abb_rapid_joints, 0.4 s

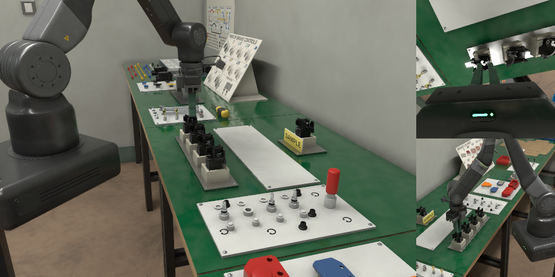R joints 10 40 102 0 38 42, 465 -135 97, 0 0 -100, -78 -63 1, 13. Torso joints 502. Base. Camera -393 -738 406, 79 50 -35, 54 -84 0
MoveAbsJ [9.5,40.3,102.0,-0.4,37.8,41.8], vmax, fine, tool0;
g_MoveTo 13.0;
Set_torso [501.8];
Set_base [0.0,0.0,0.0];

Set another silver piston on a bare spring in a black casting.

MoveAbsJ [18.4,37.0,106.9,-0.4,36.1,32.9], vmax, fine, tool0;
g_MoveTo 17.4;
Set_base [-0.2,-0.1,0.0];
